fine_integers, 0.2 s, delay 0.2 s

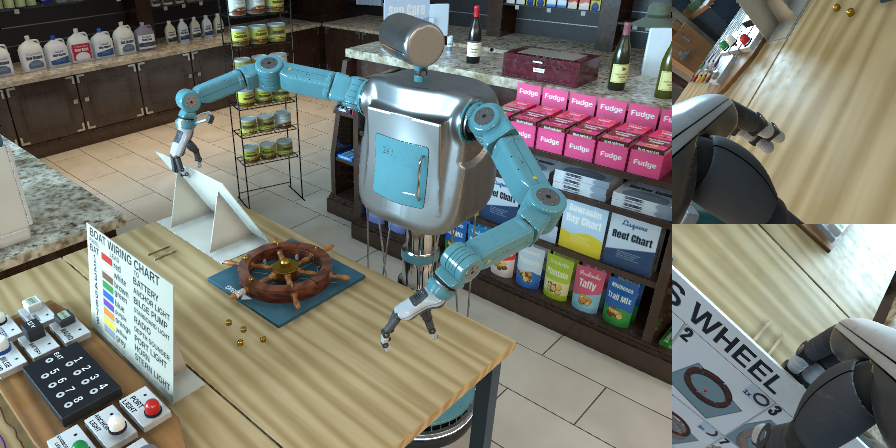R 465 -586 250, -36 0 -93, 93 -1 -36, 33, tips 15 23 124, 21 72 125, 4 72 125. L 539 381 120, 0 0 -100, -86 52 0, 96, tips 15 11 123, 21 -104 125, 4 -104 125. Base. Camera 1408 1043 991, -62 -63 -47, -71 71 -3
46463,-58638,24966,-20365,-20072,3711,3311,1469,2350,12433,2129,7167,12546,390,7153,12529,53927,38093,11978,-15433,27359,-23,9600,1461,1067,12347,2086,-10385,12475,421,-10446,12548,0,0,0

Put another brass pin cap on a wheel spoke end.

48200,-58653,28237,-20363,-20077,3713,3231,1485,2341,12436,2145,7061,12554,400,7074,12541,53929,38100,11982,-15433,27358,-24,9600,1466,1080,12349,2077,-10448,12490,425,-10465,12546,1,1,1
